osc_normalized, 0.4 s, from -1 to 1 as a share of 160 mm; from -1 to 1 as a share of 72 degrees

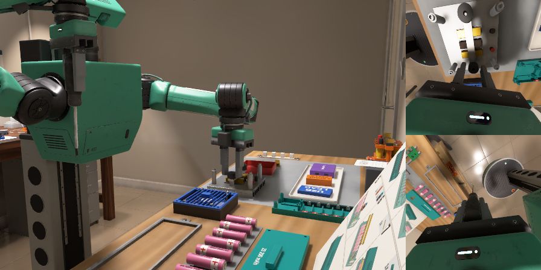R 333 -327 304, -1 0 -100, -95 32 1, 29. L 540 18 63, 0 0 -100, 97 -25 0, 35. Base. Camera 877 -852 309, -43 89 -15, 90 44 -1

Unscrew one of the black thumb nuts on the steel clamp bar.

[0.000, 0.000, 0.000, 0.000, 0.000, 0.000, 1.00, 0.001, -0.001, 0.001, 0.001, 0.001, -0.700, 0.36, 0.000, 0.000, 0.000]
